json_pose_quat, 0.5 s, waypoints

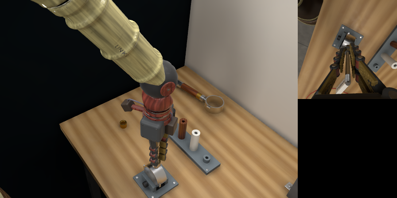R 514 -203 127, 0 -1 -100, 97 25 0, 13. Base. Camera 117 -488 805, 57 45 -69, 62 -78 0
{"arm": {"position": [0.514, -0.203, 0.127], "rotation": [0.003, 0.612, 0.791, -0.001], "gripper": 0.013}, "base": [0.000, 0.000, 0.000]}

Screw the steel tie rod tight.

{"arm": {"position": [0.515, -0.203, 0.127], "rotation": [0.002, 0.934, 0.358, 0.002], "gripper": 0.000}}
